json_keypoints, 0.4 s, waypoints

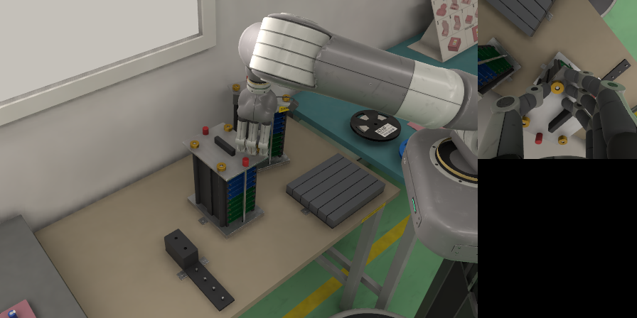R 489 -268 1028, 1 3 -100, 10 99 3, 25, tips 0 -24 175, 30 20 176, 0 24 178, -30 20 177. Base. Camera 419 706 1826, 9 -75 -66, -99 -13 1
{"arm": {"points": [487.9, -271.1, 1148.3, 486.8, -290.1, 1027.6, 491.2, -245.3, 1029.0], "thumb": [0.0, -23.9, 174.9], "index": [30.3, 19.7, 176.3], "middle": [0.0, 24.4, 177.5], "ring": [-30.3, 19.6, 176.8]}, "base": [0.0, 0.0, 0.000]}

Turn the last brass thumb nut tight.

{"arm": {"points": [487.1, -270.8, 1147.2, 485.4, -293.8, 1026.4, 490.5, -240.2, 1028.2], "thumb": [0.0, -30.2, 176.3], "index": [30.3, 27.2, 177.8], "middle": [0.0, 28.1, 177.6], "ring": [-30.3, 27.1, 177.6]}, "base": [-0.1, 0.0, 0.000]}
